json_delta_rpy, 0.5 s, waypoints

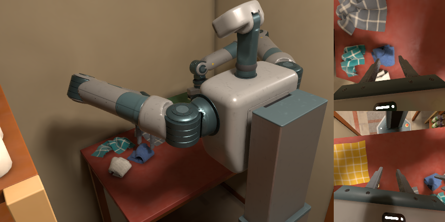R 450 -160 191, -17 5 -98, 27 96 0, 50. L 569 121 94, 9 4 -100, -91 -40 -10, 68. Base. Camera -520 660 980, 73 -46 -50, -56 -82 -7

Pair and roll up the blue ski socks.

{"right": {"position": {"x": 0.2, "y": -0.2, "z": -0.1}}, "left": {"position": {"x": -4.2, "y": 3.4, "z": -56.3}, "rotation": {"roll": 0.9, "pitch": -1.9, "yaw": 1.1}, "grip": 0.51}}
